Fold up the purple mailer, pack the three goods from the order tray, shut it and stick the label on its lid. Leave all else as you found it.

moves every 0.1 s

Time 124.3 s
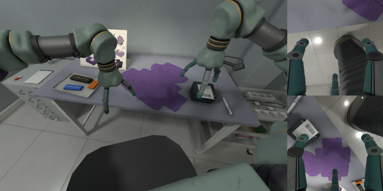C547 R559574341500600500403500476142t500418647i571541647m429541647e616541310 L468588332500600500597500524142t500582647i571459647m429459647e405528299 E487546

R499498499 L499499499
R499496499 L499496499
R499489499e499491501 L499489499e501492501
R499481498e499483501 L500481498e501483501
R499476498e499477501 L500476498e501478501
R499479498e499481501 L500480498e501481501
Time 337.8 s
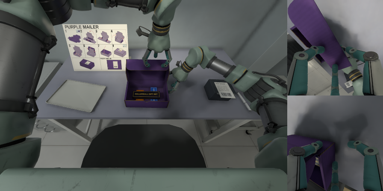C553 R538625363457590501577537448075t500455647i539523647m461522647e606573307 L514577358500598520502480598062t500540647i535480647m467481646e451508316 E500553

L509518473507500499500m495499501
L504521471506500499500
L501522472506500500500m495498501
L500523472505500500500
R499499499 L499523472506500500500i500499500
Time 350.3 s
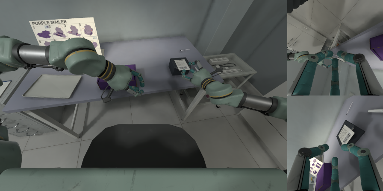C553 R565600372480524595498597475039t500472646i524514646m476513646e633570277 L495585324560577522421555527014t500515647i513493647m487492647e389539307 E500553

R512521497494508492500
R509516497495506493500
R506509497497504495500
R503504498
hold
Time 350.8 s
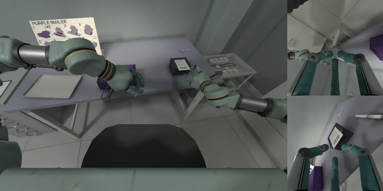C553 R569606371489531595504595470039t500472646i524514646m476513646e632571278 L495585324560577522421555527014t500515647i513493647m487492647e389539307 E500553

R500499499
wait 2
R499508510506500501500
R497518521512500501500
R496527530516500502500
R495526532516500502500
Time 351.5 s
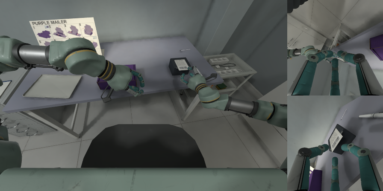C553 R568612379489518598502598482039t500472646i524514646m476513646e629578280 L495585324560577522421555527014t500515647i513493647m487492647e389539307 E500553

R496519529512500501500
R496510526508500500500
R497503523
R497500520e488501515
R498498513
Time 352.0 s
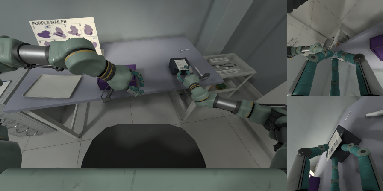C553 R567617390489509599501600491039t500472646i524514646m476513646e621586286 L495585324560577522421555527014t500515647i513493647m487492647e389539307 E500553

R499497506
hold
hold
R499498499t500504500i497498500m503498500
Rt500505500i496498500m504498500
Ri496498500
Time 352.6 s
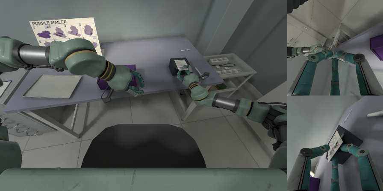C553 R566617391489509599501600491033t500476646i521512646m479512646e621586287 L495586324560577522421555527014t500515647i513493647m487492647e389540307 E500553

Rt500505500i496497500m504498500
Rt500505500i496497500m504498500
Ri496497500m504498500
Rt500505500i496498500m504498500
Rt500505500i496498500m504498500
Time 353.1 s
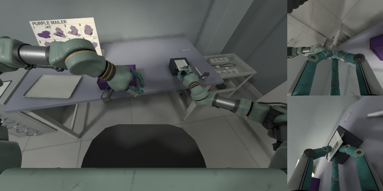C553 R566616391489509599501600491020t500483646i516509647m484509646e621586287 L495586324560577522421555527014t500515647i513493647m487492647e389540307 E500553

Rt500505500i496498500m504498500
Rt500505500i496498500m504498500
Rt500505500i496497500m504497500
Rt500505500i496497500m504497500
Rt500505500i495497500m504497500
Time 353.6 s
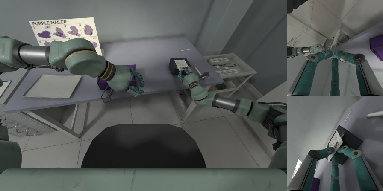C553 R566616391489509599501600491007t500490647i510506647m489506647e621586287 L495586324560577522421555527014t500515647i513493647m487492647e389540307 E500553

Rt500499500i495498500m505498500
Rt500499500i495498500m505498500
Ri495497500m505497500
Rt500503499i498498499m502499499
Rt500507497i494497496m505497496
Rt500510495i490495492m509495493
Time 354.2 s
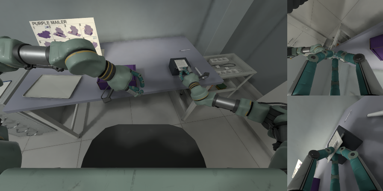C553 R566616391489509599501600491000t500490647i506503647m493504646e621586287 L495586324560577522421555527014t500515647i513493647m487492647e389540307 E500553

Rt500510495i489494492m511494493
R500498498
R500493496499500500500
R500486493497500500500
R500475488496500500500
R499466484495500500500
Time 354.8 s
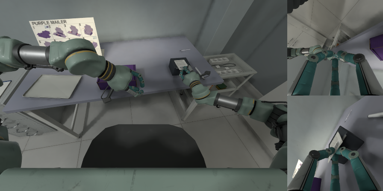C553 R566613389489512599501599488000t500491646i506503646m494503646e622583286 L495586324560577522421555527014t500515647i513493647m487492647e389539306 E500553

R491462483495500499500
R477465484494500499500
R459476487495500499500
R446486490496500500500e473505531 L497500503
R438493493e463513536 L487501516500499500500
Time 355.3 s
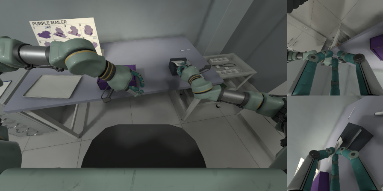C553 R555601384489519598502598481000t500491646i506503646m494503646e621577291 L495586324560577522421554527014t500515647i513493647m487492647e389540307 E500553

R435495493498501500500 L476503533500497500500
R435495493498501499500 L467504545500496500500
R435496492497501499500 L464506549500496500500
R436496492 L464506549500496500500
R436496493498500500500 L464505549501496500500
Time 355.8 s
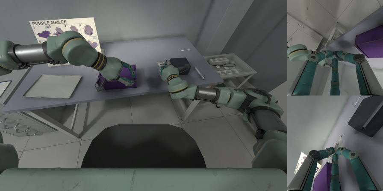C553 R528600381490523597503597477000t500491646i506503646m494503646e602585305 L482588342559577525420555523014t500515647i513493647m487492647e383543301 E500553

R436496493498500500500e440515526 L465505549501496501500
R437496493497501500500 L465505549501496501500
R437496492 L465505549500496501500
R437495492498501500500 L465504549500496500500e504503504
R437496492498500500500 L465504549500496500500
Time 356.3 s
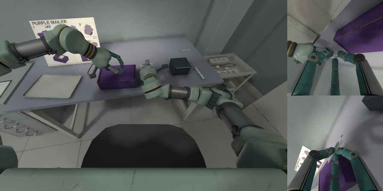C553 R501599378491526596503597474000t500491646i506503646m494503646e575592314 L467590363558577528418554519014t500515647i513493647m487492647e381546299 E500553

R437495493498500500500 L466504550501496500500
R437496493498500500500 L466505549501496501500
R437496492498500500500e435497503 L466505549501496501500
R437496492497500500500e435493500 L466505549501496501500
R442495493e440490498 L468504546501496500500
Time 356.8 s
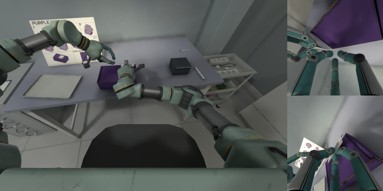C553 R473598375492529595503596471000t500491646i506503646m494503646e547593316 L451593385556577531417554515014t500515647i513493647m487492647e386547304 E500553

R459496494498500500500e457493497 L478502532
Re479495499
R496498498 L499498503
R502498499
hold
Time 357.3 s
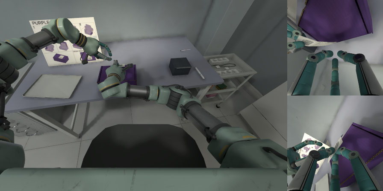C553 R463597374492531595503595469000t500491646i506503646m494503646e536592315 L446594394555577533417554513014t500515647i513493647m487492647e390548307 E500553

hold
hold
R502499499
L502498498
hold
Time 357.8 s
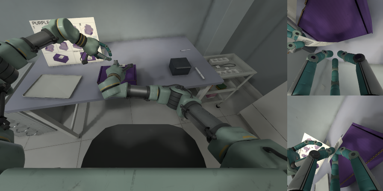C553 R463597374492531595503595469000t500491646i506503646m494503646e537592315 L446594394555577533417554513014t500515647i513493647m487492647e390548307 E500553

hold
hold
R502509499
R503520499
R503529496502500500500
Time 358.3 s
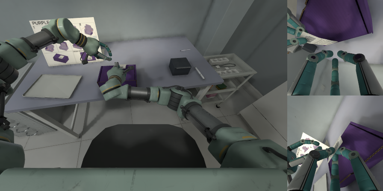C553 R463602374492531595503595469000t500491646i506503646m494503646e537593314 L446594394555577533417554513014t500515647i513493647m487492647e390548307 E500553

R502528493504500501500 L503499499
R501524491506500501500 L513506497
R501517492506500501500 L524513494
R502509495 L534520492
L537521492
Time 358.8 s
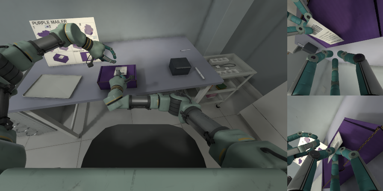C553 R463610371491524597502597476000t500491646i506503646m494503646e539599311 L453599392555577533417554513014t500515647i513493647m487492647e391550308 E500553

L537522492
L534521493
L524521494
L513521496
L503521498
